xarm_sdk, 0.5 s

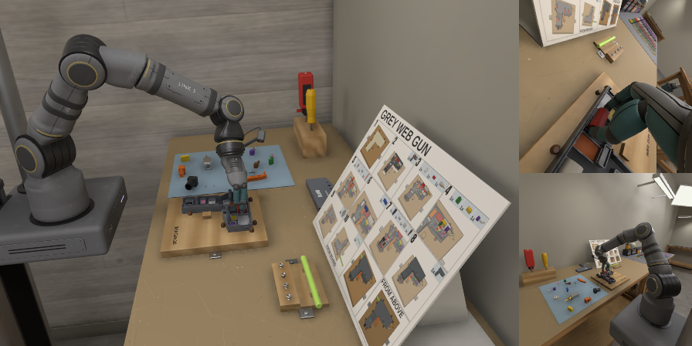R 496 -104 38, 0 7 -100, 1 -100 -7, 14, tips 13 19 104, 13 55 105, 6 37 58. Base. Camera 477 -1007 535, 6 91 -42, 99 -10 -6
arm.set_servo_cartesian([495.7, -103.8, 38.1, -175.8, -0.2, 0.4])
arm.set_gripper_position(151)
arm.move_thumb(13.0, 18.9, 104.3)
arm.move_index(13.1, 54.9, 104.7)
arm.move_middle(5.7, 36.7, 58.2)
base.move(0.0, 0.0, 0.0)

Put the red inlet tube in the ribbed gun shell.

arm.set_servo_cartesian([495.6, -101.8, 36.0, -179.9, -0.1, 0.4])
arm.set_gripper_position(0)
arm.move_thumb(13.6, 24.8, 103.3)
arm.move_index(13.4, 51.7, 104.1)
arm.move_middle(5.7, 36.7, 58.1)
base.move(0.0, 0.1, 0.0)
